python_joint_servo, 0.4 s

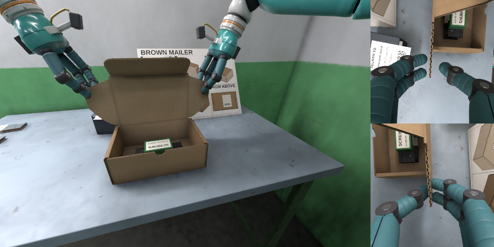R joints 76 46 -49 62 96 -87 28, 586 -177 167, 0 42 -91, 100 0 0, 0, tips 0 -10 145, 12 5 145, -12 5 146. L joints 76 39 -43 64 -92 91 -144, 582 117 181, 0 -41 -91, -100 0 0, 17, tips 0 19 145, 12 -15 147, -12 -16 147. Torso joints 484. Base. Camera 197 -22 268, 86 -22 -47, -25 -97 0
right.servo_j([1.323, 0.811, -0.850, 1.090, 1.672, -1.514, 0.497])
right.gripper.move(0.000)
right.move_thumb(0.000, -0.010, 0.145)
right.move_index(0.012, 0.005, 0.145)
right.move_middle(-0.012, 0.005, 0.146)
left.servo_j([1.335, 0.679, -0.744, 1.117, -1.608, 1.581, -2.517])
left.gripper.move(0.017)
left.move_thumb(0.000, 0.019, 0.145)
left.move_index(0.012, -0.015, 0.147)
left.move_middle(-0.012, -0.016, 0.147)
torso.move(0.484)
base.move(0.000, 0.000, 0.000)

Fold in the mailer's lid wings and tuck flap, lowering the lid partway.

right.servo_j([1.338, 0.826, -0.879, 1.098, 1.697, -1.499, 0.499])
right.move_thumb(0.000, 0.001, 0.140)
right.move_index(0.012, -0.003, 0.141)
right.move_middle(-0.012, -0.006, 0.142)
left.servo_j([1.314, 0.657, -0.729, 1.123, -1.641, 1.570, -2.512])
left.gripper.move(0.003)
left.move_thumb(0.000, 0.012, 0.145)
left.move_index(0.012, -0.007, 0.147)
left.move_middle(-0.012, -0.008, 0.147)
torso.move(0.483)
